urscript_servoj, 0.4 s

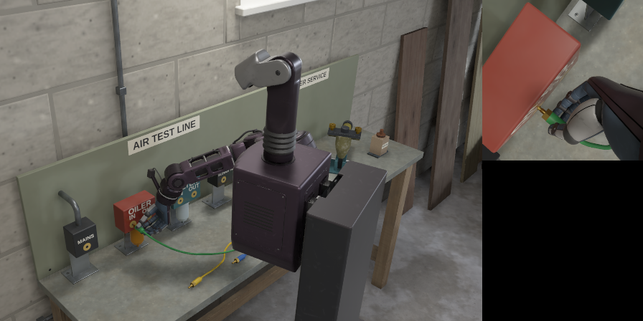R joints 57 47 -83 89 65 -48 152, 543 -143 136, 40 76 -52, 0 -57 -82, 10, tips 13 25 105, 19 48 106, 4 47 106, -10 42 102, -24 41 92. Torso joints 808. Base. Camera -323 861 1096, 41 -77 -48, -87 -48 3
servoj([0.9926, 0.8148, -1.4445, 1.5464, 1.1334, -0.8456, 2.6579])
rq_move(224)
set_thumb([0.013, 0.025, 0.105])
set_index([0.019, 0.048, 0.106])
set_middle([0.004, 0.047, 0.106])
set_ring([-0.010, 0.042, 0.102])
set_little([-0.024, 0.041, 0.092])
set_torso([0.808])
set_base([0.000, 0.000, 0.0000])

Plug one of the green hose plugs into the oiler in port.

servoj([1.0075, 0.7867, -1.4346, 1.4816, 1.1732, -0.8473, 2.6066])
rq_move(255)
set_thumb([0.022, 0.076, 0.067])
set_index([0.015, 0.016, 0.087])
set_middle([0.005, 0.028, 0.095])
set_ring([-0.009, 0.036, 0.099])
set_little([-0.023, 0.040, 0.092])
set_base([0.000, 0.000, -0.0001])
